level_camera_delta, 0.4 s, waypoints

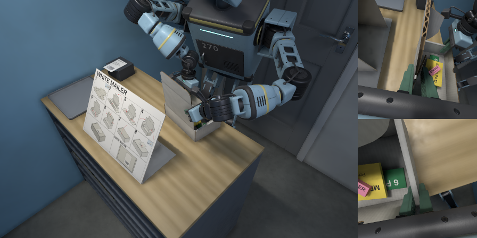R 18 791 945, -12 99 -7, -61 -1 80, 9. L 34 666 717, -46 61 65, 80 -2 59, 15. Base. Camera 836, -1 71 71, 100 2 0

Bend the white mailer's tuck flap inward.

R500500501500499500524 L499500499504500493492 B500500500
